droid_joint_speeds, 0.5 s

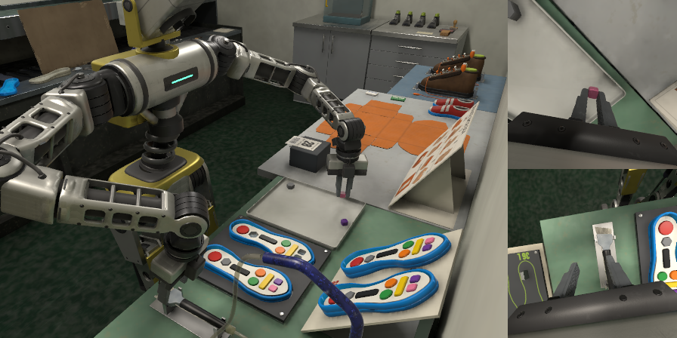R joints 91 66 -112 112 -86 83 -140, 326 -305 926, -29 -3 -96, -8 100 0, 50. L joints 54 53 -72 92 69 -79 -22, 448 294 856, 1 0 -100, 86 51 1, 17. Torso joints 477. Base. Camera 756 -665 1512, -47 72 -51, 84 55 -1

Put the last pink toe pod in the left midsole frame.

[0.00, 0.00, 0.00, 0.00, 0.00, 0.00, 0.00, 0.55, 0.00, -0.28, 0.04, 0.07, -0.13, -0.18, 0.89, 0.90, 0.001, 0.000, 0.000, 0.000]
